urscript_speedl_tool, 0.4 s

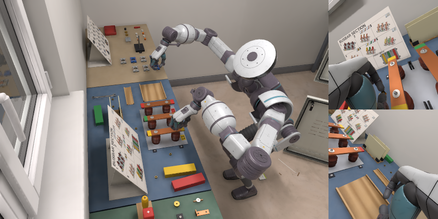R -27 1101 1690, 0 100 0, -80 0 -59, 7, tips 24 39 133, 26 77 135, 9 54 93. L 101 1145 1129, -7 100 -3, 88 8 48, 0, tips 24 -44 133, 27 -71 136, 9 -56 79. Base. Camera 1262, 1 66 75, 100 -2 0

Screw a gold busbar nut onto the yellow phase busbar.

speedl(in_tool([0.000, 0.000, 0.000, 0.00, 0.00, 0.00]), a=5) # right
rq_move(241) # right
set_thumb([0.000, 0.000, 0.000]) # right
set_index([0.000, 0.000, 0.000]) # right
set_middle([0.000, 0.000, 0.000]) # right
speedl(in_tool([0.052, 0.007, 0.006, 0.02, -0.01, -0.14]), a=5) # left
rq_move(255) # left
set_thumb([0.000, 0.000, 0.000]) # left
set_index([0.000, 0.000, 0.000]) # left
set_middle([0.000, 0.000, 0.000]) # left
set_base([0.000, 0.000, 0.000])
